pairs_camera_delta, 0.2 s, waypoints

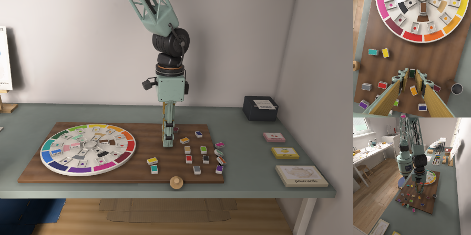R -32 71 1026, -4 89 45, -14 -45 88, 26. Base. Camera 566, 5 -89 -45

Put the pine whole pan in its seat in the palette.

position x=+0 y=+0 z=+0 rotation rx=+0.0 ry=-0.6 rz=-0.5 grip=-12 | base forward=+0 left=+0 turn_left=+0.0
